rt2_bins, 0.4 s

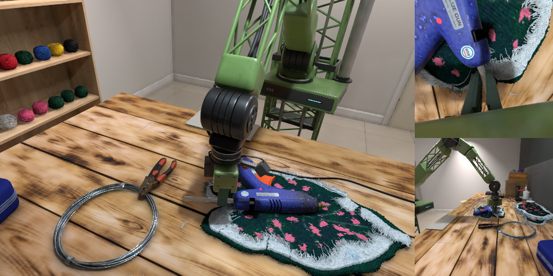R 915 110 19, -1 1 -100, 85 52 -1, 9. Base. Camera 1328 317 490, -72 -45 -53, -55 84 4

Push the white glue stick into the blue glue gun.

0 126 133 123 134 114 128 255 128 128 128
